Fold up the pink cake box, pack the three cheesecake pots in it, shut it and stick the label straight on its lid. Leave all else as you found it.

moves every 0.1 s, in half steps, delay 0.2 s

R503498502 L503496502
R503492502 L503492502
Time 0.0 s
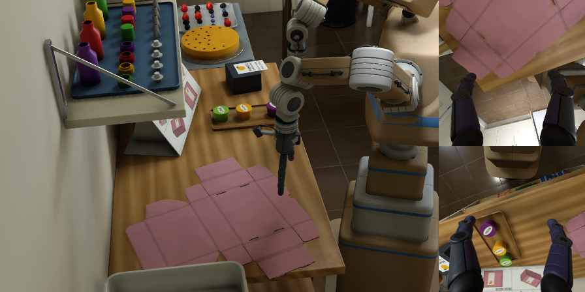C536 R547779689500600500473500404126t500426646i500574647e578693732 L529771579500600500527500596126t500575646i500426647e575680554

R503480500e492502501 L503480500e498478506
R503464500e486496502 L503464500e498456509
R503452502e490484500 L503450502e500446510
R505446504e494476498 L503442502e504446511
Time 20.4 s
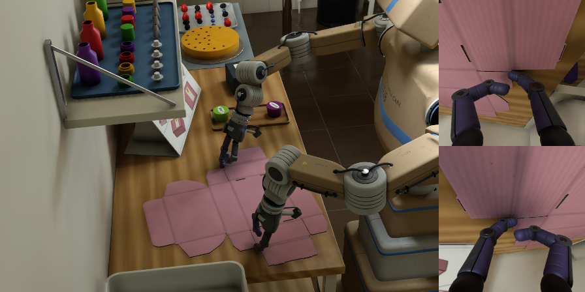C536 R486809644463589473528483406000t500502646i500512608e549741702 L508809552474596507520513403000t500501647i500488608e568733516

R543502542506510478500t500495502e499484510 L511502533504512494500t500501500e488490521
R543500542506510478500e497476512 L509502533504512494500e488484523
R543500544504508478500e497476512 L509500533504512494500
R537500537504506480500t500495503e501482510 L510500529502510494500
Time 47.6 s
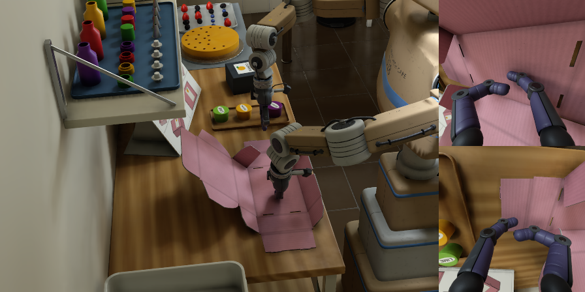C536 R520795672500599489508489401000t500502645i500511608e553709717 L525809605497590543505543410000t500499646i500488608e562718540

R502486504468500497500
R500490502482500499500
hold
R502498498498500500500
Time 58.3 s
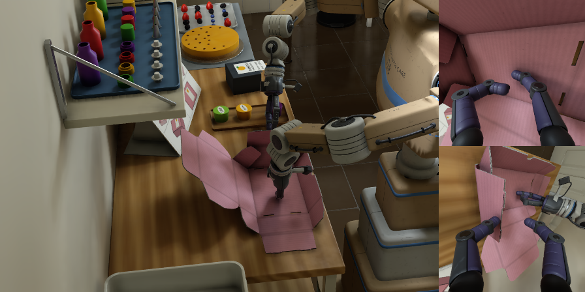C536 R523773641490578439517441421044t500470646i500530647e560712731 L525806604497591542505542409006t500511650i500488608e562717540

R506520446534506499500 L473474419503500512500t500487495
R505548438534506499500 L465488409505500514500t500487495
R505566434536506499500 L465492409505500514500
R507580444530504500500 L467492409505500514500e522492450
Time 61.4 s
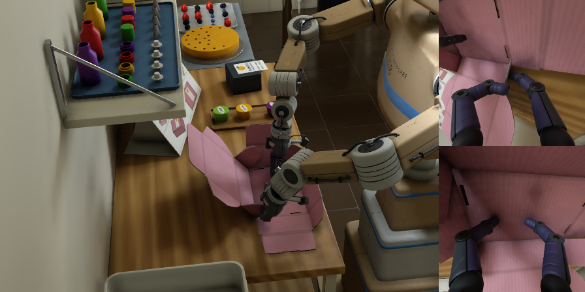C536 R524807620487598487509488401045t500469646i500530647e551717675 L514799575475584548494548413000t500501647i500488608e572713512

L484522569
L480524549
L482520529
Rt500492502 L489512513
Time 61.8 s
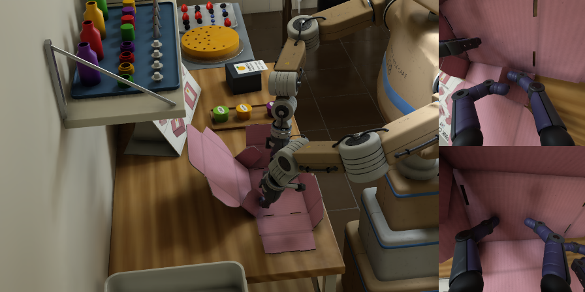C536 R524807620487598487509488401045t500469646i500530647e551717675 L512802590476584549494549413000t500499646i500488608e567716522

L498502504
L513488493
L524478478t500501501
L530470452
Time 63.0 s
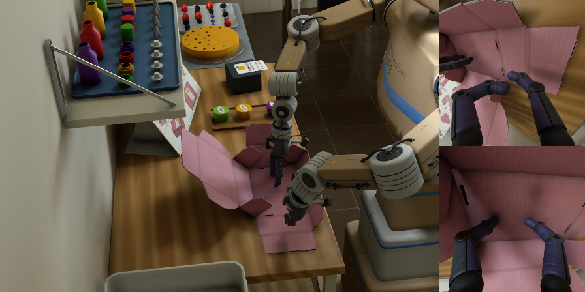C536 R524807620486598487509488401045t500469646i500530647e551717675 L532798565484586549499549413000t500500646i500488608e579710502

Rt500493501 L591524491500502496500e543506467
L566522503e523506484
L539518513
L516512525
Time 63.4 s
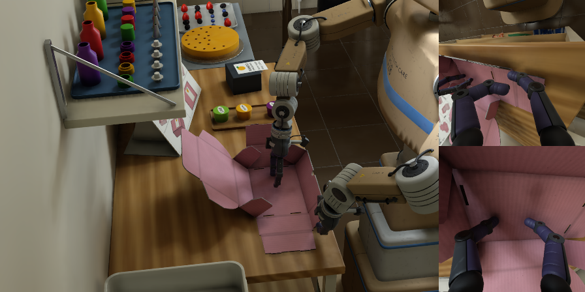C536 R524807620486598487510488401045t500469646i500530647e551717675 L552803561487586549500550413000t500500646i500488608e591712492

L497500536
L467484535
Rt500494503 L443472531
L435470539
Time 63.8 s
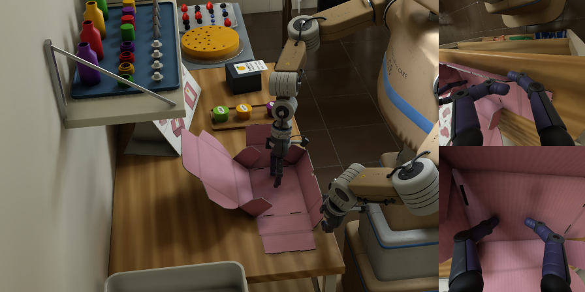C536 R524807620486598487510488401045t500469645i500530647e551717675 L554805566488586549501550413000t500500646i500488608e590714493

R504514504 L437474553
R504514504 L454486568t500500499
L471496580
L496512578e463514553
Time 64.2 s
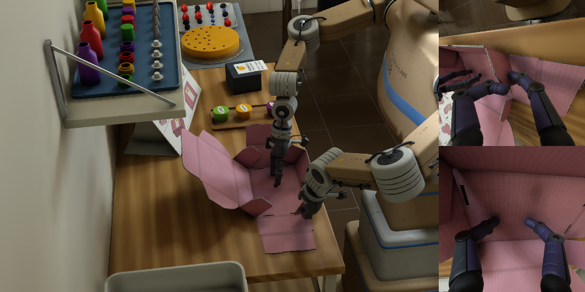C536 R524807620486598487509488401044t500470646i500530647e551717675 L540799576488586550501550413000t500500647i500488608e580712502

L514520571t500499500e474518544
L524522552
L525520534
L517510517
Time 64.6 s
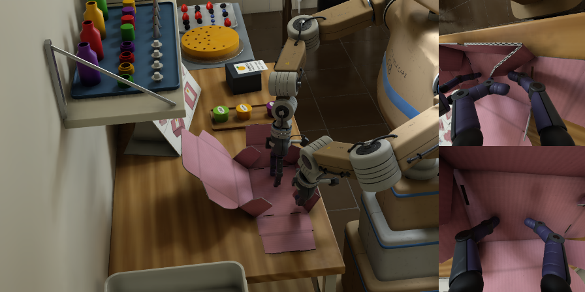C536 R524807620486598487509488401044t500470646i500530647e551717675 L539803592488586549500550413000t500500646i500488608e571715514

L504500502
L491490489
L478482474
L474476448
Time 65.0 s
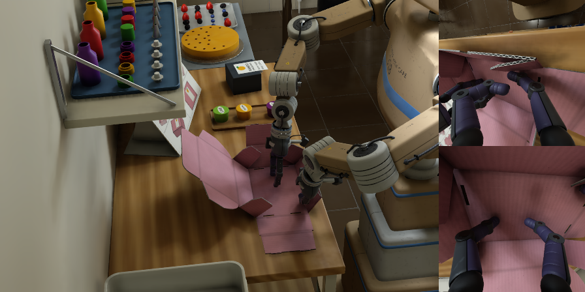C536 R524807620486598487509488401044t500470646i500530647e551717675 L542805594488586549501550413000t500499646i500488608e571718516

L476474424
Rt500492502 L486480408498500500500
L492488399496500498500e534474453
L486498397492500495500e525476468
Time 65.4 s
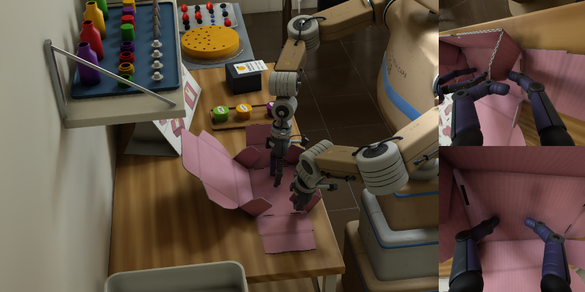C536 R524807620486598487509488401044t500470646i500530647e551717675 L536800581488586549501550413000t500500646i500488608e574714509

Rt500493502 L476502398491498493500e509484485
L476508402491498489500e504488496
L480510408493500487500e493492507
L486508429495500490500
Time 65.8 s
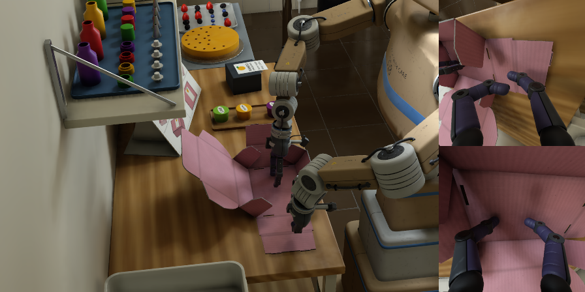C536 R524807620486598487509488401045t500469646i500530647e551717675 L533800558491589545503545411000t500500646i500488608e580709502

L492506455497500494500
L496514474
L501524488
L502528498
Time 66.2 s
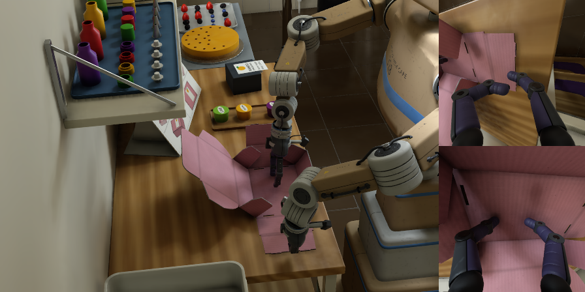C536 R524807620486598487509488401045t500469646i500530647e551717675 L530803543497590543506543410000t500500646i500488608e579708503

Rt500494502 L502526504
L501514510
L501502514
L501496518
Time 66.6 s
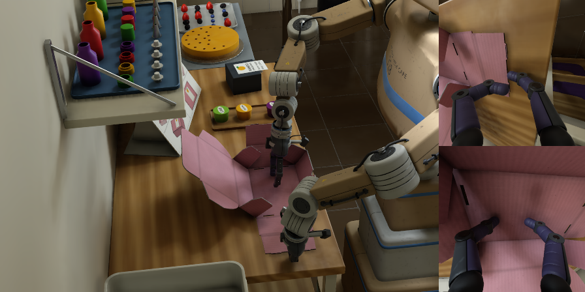C536 R524807620486598487509488401045t500469646i500530647e551717675 L530809542497591542506542410000t500500646i500488608e578712504

L501496518
hold
L501498508
hold
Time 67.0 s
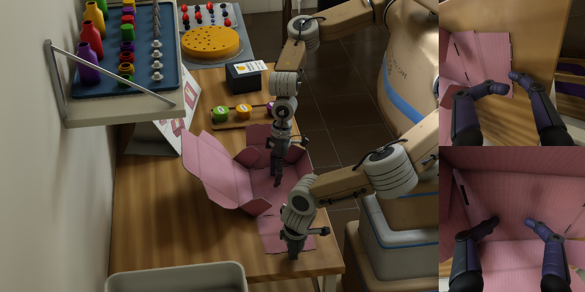C536 R524807620486598487509488401045t500469646i500530647e551717675 L530809545497591542506542410000t500502647i500488608e577713505

Lt500497499
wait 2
L501492508t500496498
L501484508498500500500
L501480508496500500500t500495498
L501478510496502500500t500494497
L501472514494502500500
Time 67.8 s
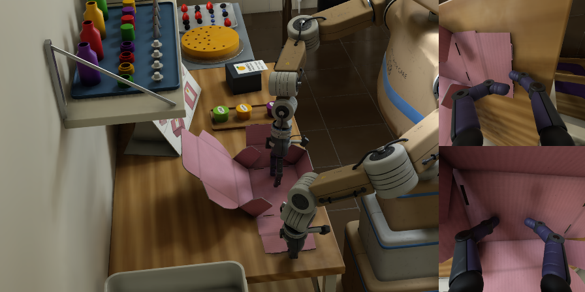C536 R524807620486598487509488401045t500469646i500530647e551717675 L530808545497591541506541409000t500503647i500488608e577712505

L501468518488500499500t500493497
L500464528478500498500
L499464534468500497500t500492496
L499468538466502497500t500491496
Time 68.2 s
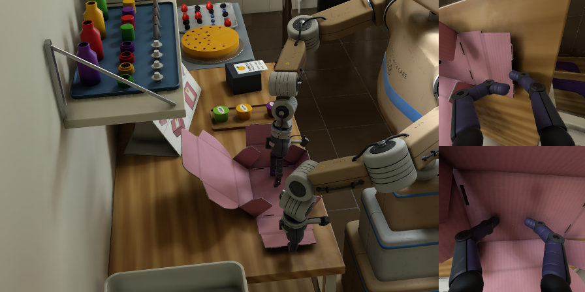C536 R524807620486598487509488401045t500469646i500530647e551717675 L530803546497594535507535407000t500503647i500488608e576708505

L500476530470500498500t500497498e461470559
L501484514480500498500t500503501
L502492502t500505502
L503490488500500500500
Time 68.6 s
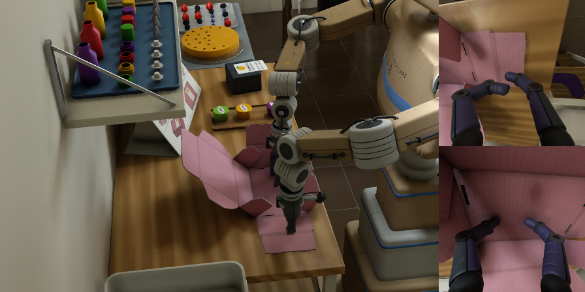C536 R524807620487598487509488401044t500470646i500530647e551717675 L529796552499599513507513401000t500495644i500488608e569700516

L504484478504500500500
L504480480518500501500
L503478486534500503500
L503482492538500501500
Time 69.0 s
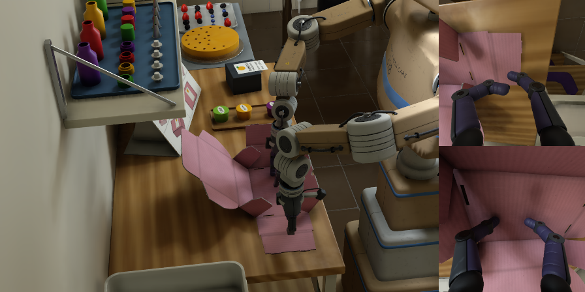C536 R524807620486598487509488401044t500470646i500530647e551717675 L529795550499599511507511401000t500500646i500488608e569699515

Rt500493502 L502486496532500501500
L500490500518500501500
hold
hold
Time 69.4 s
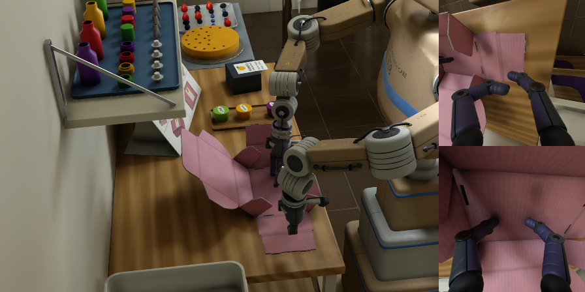C536 R524807620486598487509488401045t500469646i500530647e551717675 L530791548498594535506535406000t500500646i500488608e577701504

hold
L502508498502500500500
L503520492504500500500
L503530486506500500500
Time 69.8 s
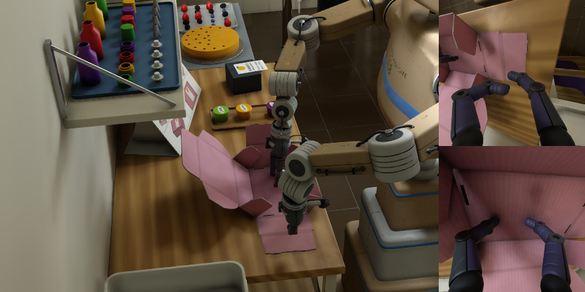C536 R524807620486598487509488401044t500469646i500530647e551717675 L529791548498593537506537407000t500500646i500488608e578702503

L503536482506500500500
L503534484504500502500
L503526488502500502500
L501528492502500500500
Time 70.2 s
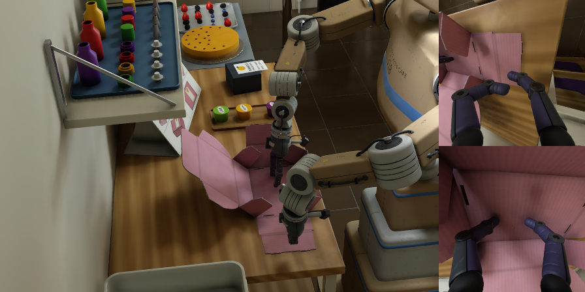C536 R524807620486598487509488401045t500469646i500530647e551717675 L530797545498591541506541409000t500500646i500488608e578705503

L502532496
L502534500
L502532504
L501518508
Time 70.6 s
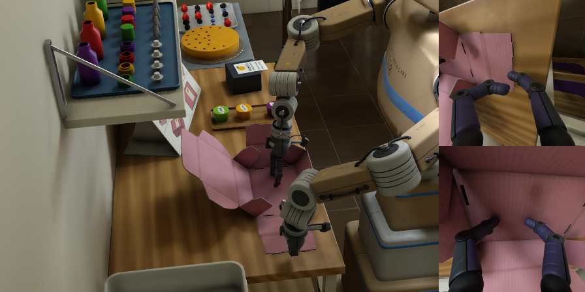C536 R524807620486598487509488401045t500469646i500530647e551717675 L530804543498590543506543410000t500500646i500488608e578710504

L501502514
L501496518
L501496516
L501498514
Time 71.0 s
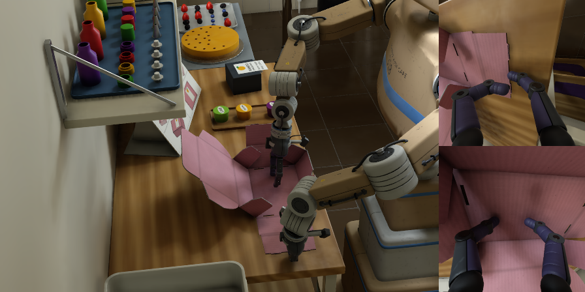C536 R524807620486598487509488401045t500469646i500530647e551717675 L530809544498590543506543410000t500500646i500488608e577713505

Lt500497499
hold
Lt500496499
Lt500495499
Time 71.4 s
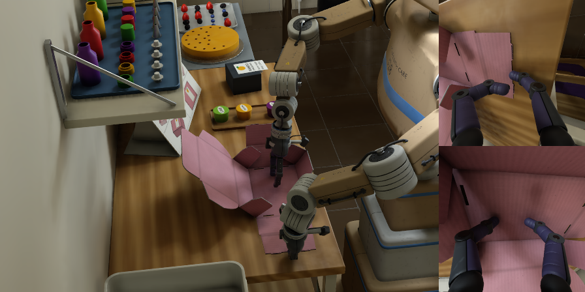C536 R524807620486598487510488401045t500469646i500530647e551717675 L529809545497591542506542409000t500503647i500488608e577713505

Rt500494502
L501498510t500494498
L501492510500500500500t500494498
L501486510498500500500t500493497
L501480510
Rt500494502 L501478510498502502500t500491496
L501476512496502500500t500491495
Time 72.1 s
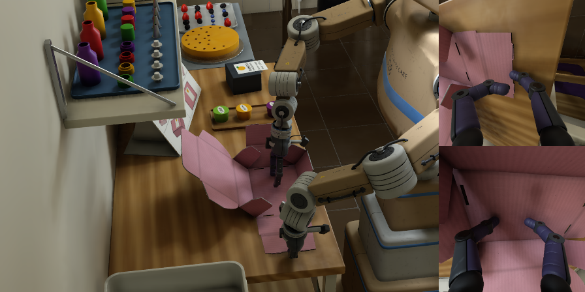C536 R524807620486598487509488401045t500469646i500530647e551717675 L529808545498591541507541409000t500503648i500488608e577712505

L501474514496500500500t500490495e496480504
L501482512t500490495e498486502
Lt500490495e496496504
hold
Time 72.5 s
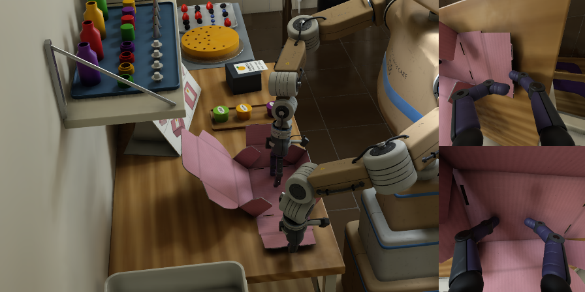C536 R524807620486598487509488401045t500469646i500530647e551717675 L529803546497593538506538408000t500502647i500488608e577709505

Lt500491495
L501498510
hold
hold
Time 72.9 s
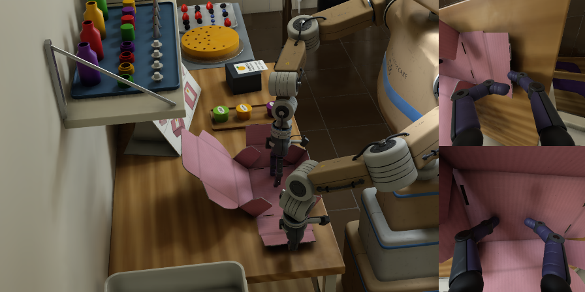C536 R524807620486598487509488401045t500469646i500530647e551717675 L529803546497593537507538408000t500500646i500488608e577708505

hold
L501494514498502500500
L501490518494502500500
L500486522488500499500
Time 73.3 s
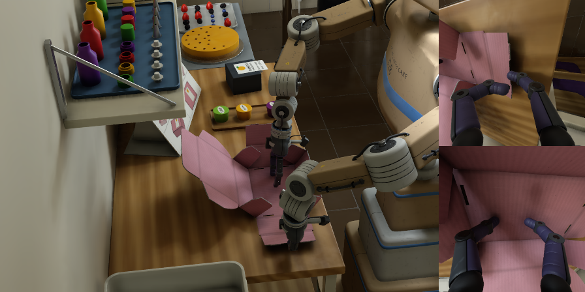C536 R524807620486598487509488401045t500469646i500530647e551717675 L529803546497593537507538408000t500499646i500488608e577708505

L500482526484500499500
L500480530480502498500
L499480532476502498500
Rt500495502 L499482532476500498500
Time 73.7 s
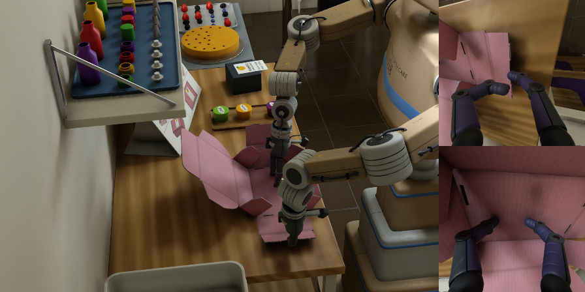C536 R524807620486598487509489401045t500469646i500530647e551717675 L529800548498596529507529404000t500500646i500488608e574705508

L500484528478500498500
L500492520488502499500
Lt500494497
L501502508500500500500t500496499
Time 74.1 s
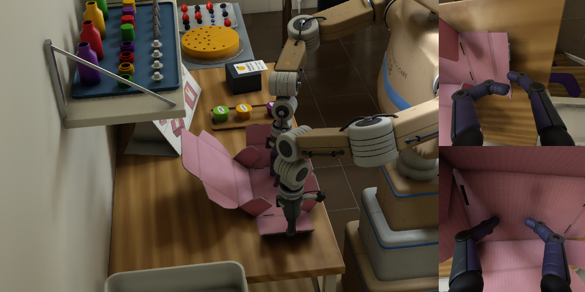C536 R524807620486598487509488401044t500470646i500530647e551717675 L529796551499599511507511401000t500499645i500488608e568700517

L501502506
L502496496t500498500
L503488486506500500500
Rt500494502 L504482480520500502500t500502501
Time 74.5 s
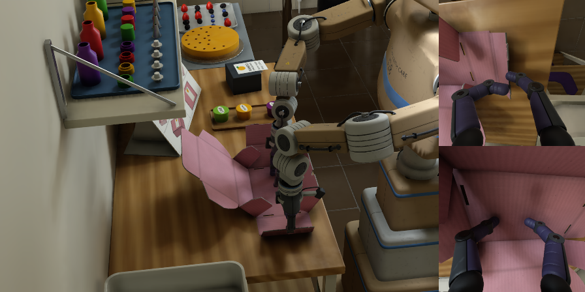C536 R524807620486598487509489401045t500469646i500530647e551717675 L529795552500600509507509401000t500497645i500488608e568700518

L503478482532500503500t500505502
L503480488536500503500
L502484496534500503500
L502490500520500502500
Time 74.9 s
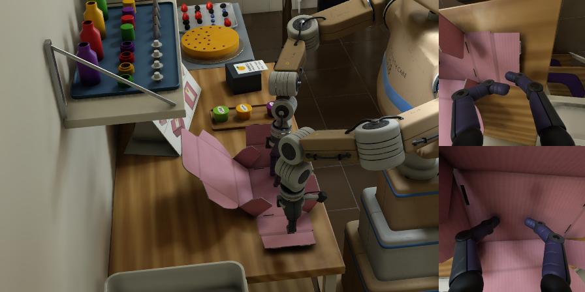C536 R524807620486598487509488401044t500470646i500530647e551717675 L529792549499597522507522403000t500497645i500488608e573700509

L502496502506500500500
hold
hold
Lt500501501i500500501
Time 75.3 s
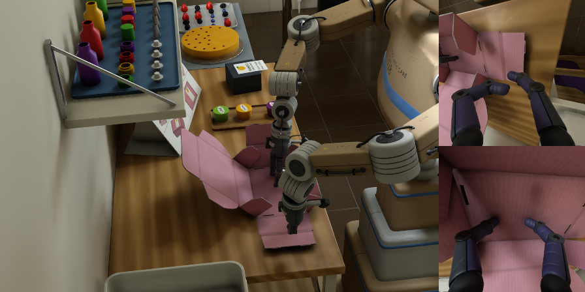C536 R524807620486598487509488401045t500469646i500530647e551717675 L529791549497593537506537407000t500500646i500488608e578702503

Lt500516505i500494513
Lt500550505i500467531
Lt500576494i500430528
Lt500580477i500420507
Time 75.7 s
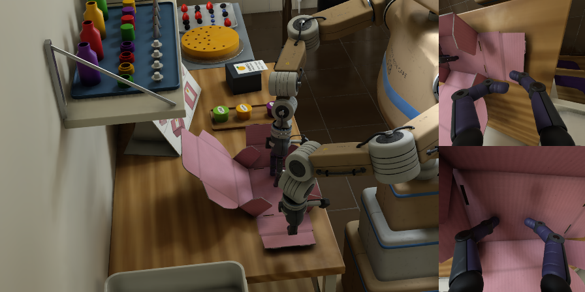C536 R524807620486598487509488401045t500469646i500530647e551717675 L529791548497593538506538408007t500509649i500486616e578702503

hold
Lt500527482i500474489
Li500489493
hold
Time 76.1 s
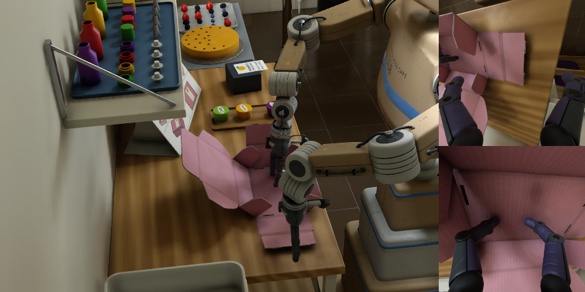C536 R524807620486598487509488401045t500469646i500530647e551717675 L529791548497593537506538408126t500595631i500405633e578702503

R504512502 L502498502500498498500
R504500500 L499500508505486488500
R505486492 L499502516512472479500
R507482468486498499500 L500506524519454465500
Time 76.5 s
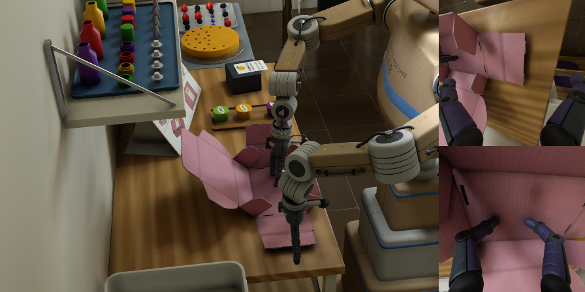C536 R524807620487598487509488401045t500469646i500530647e551717675 L529791549498592538509538408126t500601627i500398629e578702503

R511482439478498498500t500501499 L500510530524440456500
R512486427476498498500t500504499 L499512534526434452500
R510490425476498498500t500504499 L501514534528432448500
R507500442480498498500 L501514534528432448500
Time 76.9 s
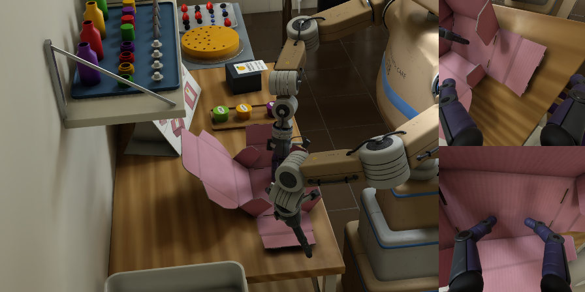C536 R525804610488597477510478403049t500465647i500530647e551717674 L528793554507585553553542426126t500601626i500398629e575708507

R507510464488498501500 L499514534528432450500
R505518482 L501516536528432450500
R504522496498500500500 L503518538526436452500e527558492
R504518500t500499500 L502528546519450463500
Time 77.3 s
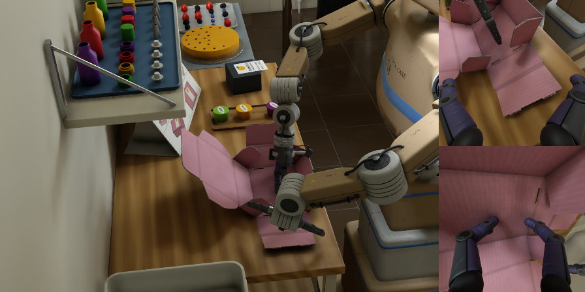C536 R526805598489593466512467406045t500468646i500530647e553720670 L527796562504569572593523473126t500601626i500398629e575720510

L498538552512468479500
R504514496t500496502 L495546558507484491500
L497546560
Rt500495503 L500534554
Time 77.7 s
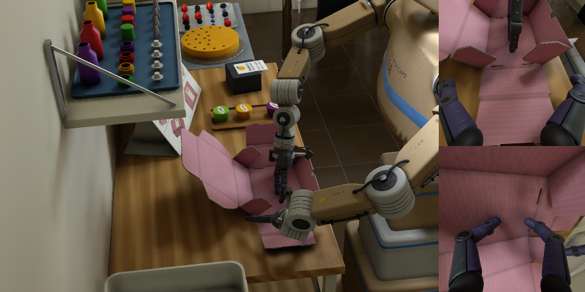C536 R526806599489594467511468406042t500472644i500530647e554721669 L527803573495559581600500506126t500601626i500398629e580732510

L500520546
Rt500494503 L499502534
Rt500494503 L500488526
Rt500493503 L503476514
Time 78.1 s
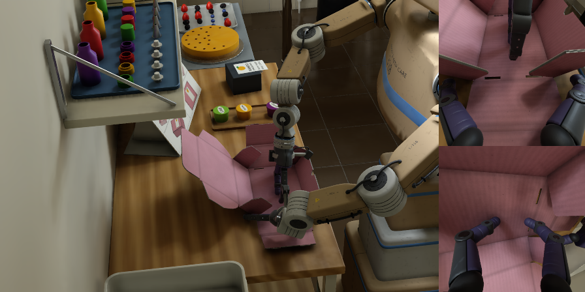C536 R526806599489594467511468406043t500471645i500530647e554721668 L526810584495559581600500507126t500601626i500398629e578738518

L505466508
Rt500493503 L504460504
Rt500493503 L504464502
L504478502
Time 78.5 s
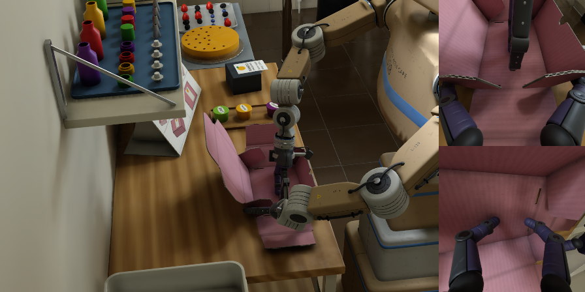C536 R526806598489594467511469406044t500470645i500530647e554721668 L527806586494559581600500508126t500601626i500397628e579738516

Rt500492503 L502490502
Lt500501500
hold
Lt500499501i500502501
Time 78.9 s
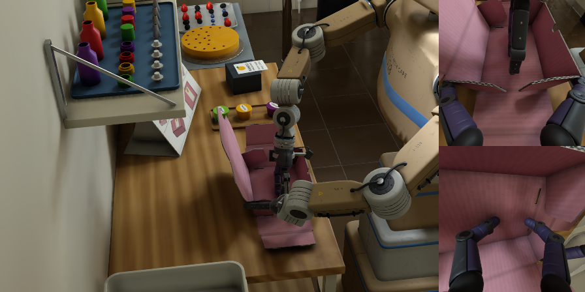C536 R526806598489594467511468406044t500470646i500530647e554720668 L527802586494559581600500507126t500601626i500397628e580736514

Rt500491503 Lt500495503i500505504
Lt500493505i500509507
Lt500493506i500509507
Rt500491502 Lt500493505i500510507
Li500510507
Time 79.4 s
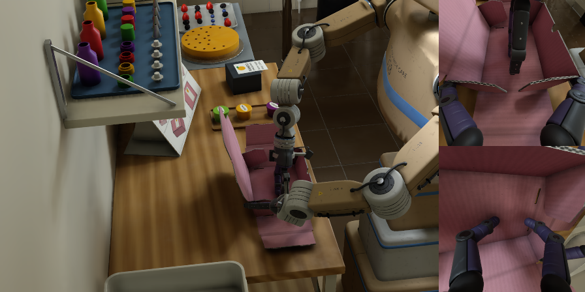C536 R526806598489594467511469406044t500470646i500530647e554720668 L527802585494559581600500507126t500599628i500399630e580736514

Rt500491502 Lt500495503i500510506
Lt500496503
Lt500496503
Rt500491502 L502502504t500495504i500506504
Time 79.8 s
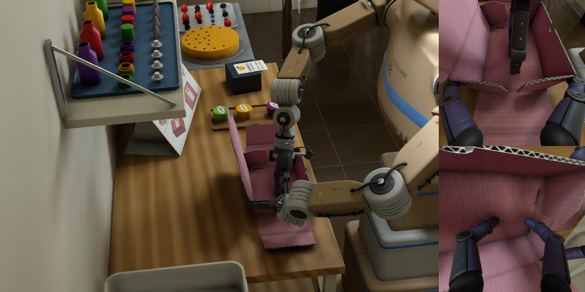C536 R526806598489594467511469406045t500469646i500530647e554720668 L527802585494559581600500507126t500595631i500405633e580736514

L502504504t500495504i500507504
L504504504t500495504
R504516500 Lt500495503i500508504
R504500502t500491502 L502502502t500492505i500511505
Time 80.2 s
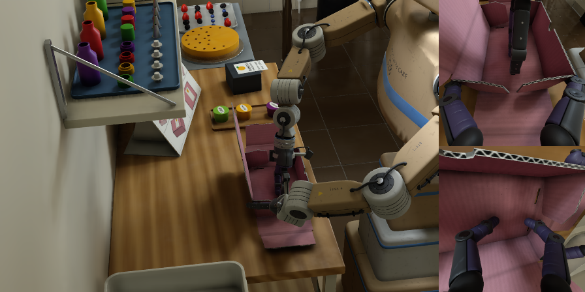C536 R526806598489594467511468406045t500469646i500530647e554720668 L527802585494558581600500507126t500593633i500408635e579736514

R504480504
R503446512e484466527
R502414518t500503499
R501404536494498500500t500507498 Li500506503
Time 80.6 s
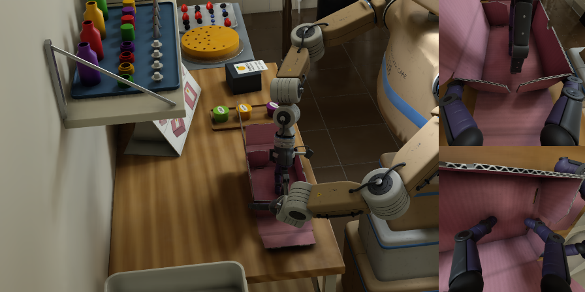C536 R526804598489594467511468406052t500462648i500530647e553720669 L526803585495558581600500507126t500588636i500414638e579736515

R499412556490498499500t500507498
R497432580486498501500t500504499 Li500507504
R496450600484498501500
R495464606482496499500 Lt500496502
